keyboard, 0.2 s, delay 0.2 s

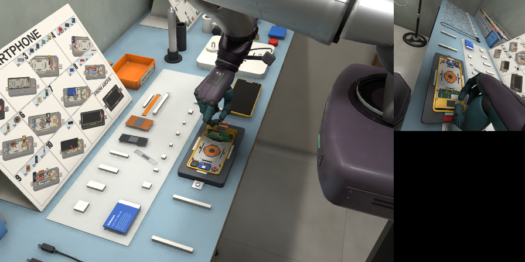R 58 637 749, 8 99 -8, -69 0 -72, 1, tips 18 35 106, 18 57 108, 6 44 64, -10 42 58, -22 41 52. Camera 674, 0 66 75, 100 -1 0

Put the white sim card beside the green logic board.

> d3 f7 s7 q6 x1
